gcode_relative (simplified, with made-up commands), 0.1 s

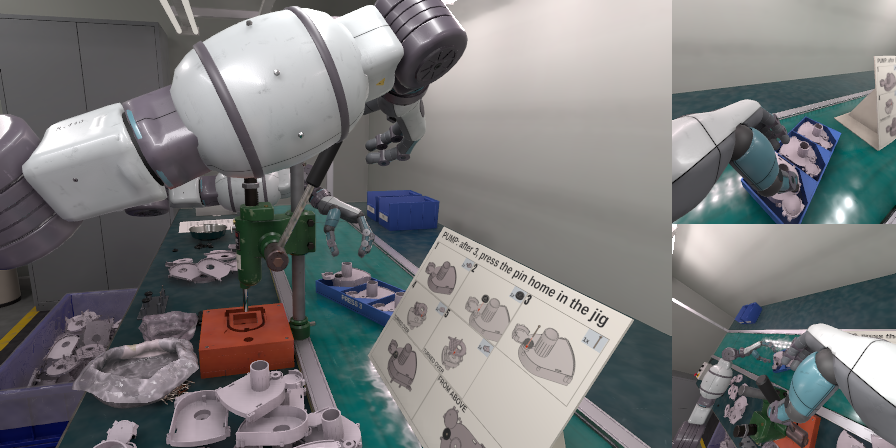R 944 -224 1202, -45 79 -42, 88 31 -35, 72, tips 22 12 153, 30 104 155, 6 105 155. L 1065 189 887, -12 -57 -82, -97 24 -3, 51, tips 22 -22 153, 34 -94 155, 9 -94 155. Base. Camera 724 -904 1231, 26 94 -23, 96 -27 1

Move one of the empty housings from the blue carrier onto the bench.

T1 G91 G1 X0.0 Y0.0 Z0.0 A0.0 B0.0 C0.0 S72.5
T2 G91 G1 X7.0 Y-17.8 Z0.4 A-0.5 B0.4 C3.2 S52.3
